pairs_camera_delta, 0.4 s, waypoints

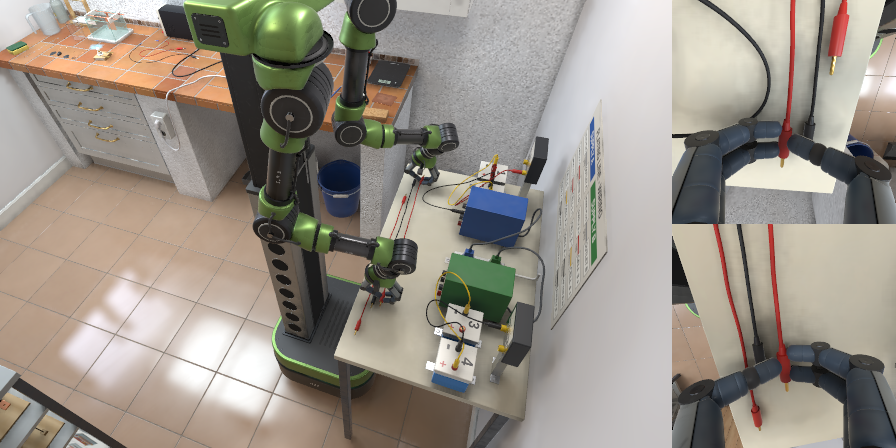R 143 225 1324, 15 67 72, 93 15 -33, 5, tips 0 -11 126, 12 11 130, -12 12 130. L 325 -158 1646, 8 67 74, -92 -24 32, 5, tips 0 12 126, 12 -11 130, -12 -11 130. Base. Camera 1180, -4 -65 -76

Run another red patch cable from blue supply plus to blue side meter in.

R: position x=-34 y=-52 z=-30 rotation rx=-0.8 ry=+3.5 rz=-8.5 grip=-5 thumb thumb_x=+0 thumb_y=+13 thumb_z=-9 index index_x=+0 index_y=-13 index_z=-7 middle middle_x=+0 middle_y=-13 middle_z=-7 | L: position x=-20 y=-36 z=-45 rotation rx=-3.4 ry=+13.8 rz=+11.3 grip=-5 thumb thumb_x=+0 thumb_y=-13 thumb_z=-8 index index_x=+0 index_y=+12 index_z=-6 middle middle_x=+0 middle_y=+12 middle_z=-6
